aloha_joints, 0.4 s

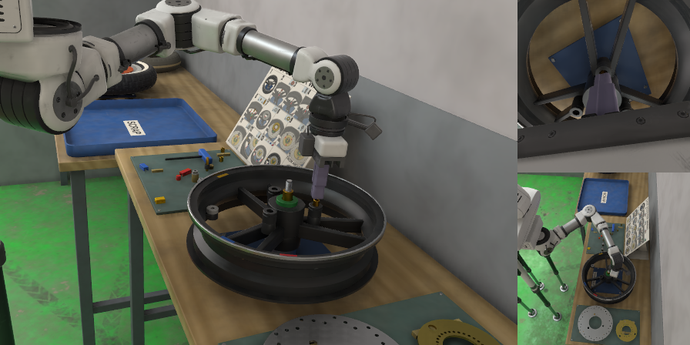R joints -45 103 93 109 78 83 -49, 709 -76 143, 0 0 -100, -23 -97 0, 0. Torso joints 649. Base. Camera 249 -801 541, 38 83 -40, 92 -38 8
[-0.791, 1.804, 1.624, 1.896, 1.364, 1.450, -0.850, 0.00, 0.649, 0.000, 0.000, 0.000]

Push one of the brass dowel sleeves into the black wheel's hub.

[-0.783, 1.784, 1.654, 1.894, 1.390, 1.429, -0.853, 0.00, 0.649, 0.000, 0.000, 0.000]
